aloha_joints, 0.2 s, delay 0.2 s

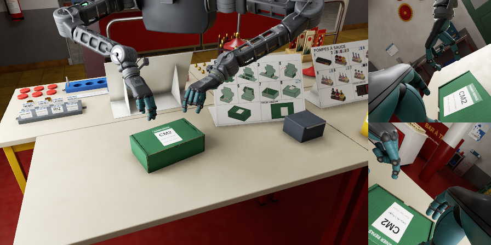R joints 78 23 -99 96 54 -41 35, 522 78 980, 5 7 -100, 61 79 8, 54, tips 15 12 125, 24 82 125, 6 82 125, -10 40 66. L joints 67 82 -107 133 -18 -28 91, 435 219 975, 37 -19 -91, -81 43 -41, 35, tips 15 -12 124, 15 -81 125, 6 -44 74, -10 -40 66. Torso joints 438. Base. Camera 1307 537 1474, -80 -32 -51, -36 93 -3
[1.167, 1.437, -1.866, 2.326, -0.318, -0.483, 1.583, 0.37, 0.015, -0.012, 0.124, 0.015, -0.081, 0.125, 0.006, -0.044, 0.074, -0.010, -0.040, 0.066, 1.368, 0.408, -1.723, 1.681, 0.951, -0.717, 0.616, 0.57, 0.015, 0.012, 0.125, 0.024, 0.082, 0.125, 0.006, 0.082, 0.125, -0.010, 0.040, 0.066, 0.438, 0.000, 0.000, 0.000]

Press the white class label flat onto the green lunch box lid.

[1.239, 1.655, -1.767, 2.344, 0.112, -0.270, 1.211, 0.37, 0.015, -0.012, 0.124, 0.015, -0.082, 0.125, 0.006, -0.044, 0.074, -0.010, -0.040, 0.066, 1.466, 0.455, -1.684, 1.540, 1.289, -0.699, 0.287, 0.58, 0.015, 0.011, 0.125, 0.023, 0.082, 0.125, 0.006, 0.082, 0.125, -0.010, 0.040, 0.066, 0.437, 0.000, 0.000, 0.000]
